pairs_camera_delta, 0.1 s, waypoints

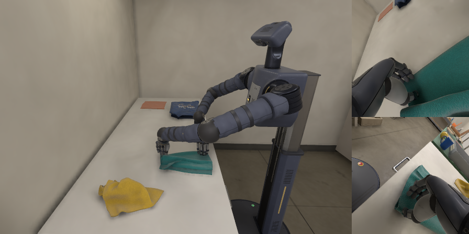R 176 216 1228, 0 93 38, 14 37 -92, 30, tips 14 24 124, 21 69 125, 4 69 126, -13 69 122, -28 72 109. L -61 231 1194, 0 93 37, 14 37 -92, 30, tips 15 -24 125, 21 -69 125, 4 -69 126, -13 -70 122, -28 -72 109. Base. Camera 1487, 0 -93 -38

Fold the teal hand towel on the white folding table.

R: position x=+0 y=+3 z=+1 rotation rx=+0.4 ry=+0.6 rz=+0.3 grip=-1 thumb thumb_x=+1 thumb_y=+0 thumb_z=+1 index index_x=+0 index_y=+0 index_z=+0 ring ring_x=+0 ring_y=+0 ring_z=+0 little little_x=+0 little_y=+0 little_z=+0 | L: position x=+0 y=+6 z=+3 rotation rx=+0.3 ry=-0.1 rz=-0.2 grip=+1 thumb thumb_x=+0 thumb_y=+0 thumb_z=+0 index index_x=+0 index_y=+0 index_z=+0 middle middle_x=+0 middle_y=+1 middle_z=-1 ring ring_x=+0 ring_y=+0 ring_z=+0 little little_x=+0 little_y=+0 little_z=+0 | base forward=+0 left=+0 turn_left=+0.0
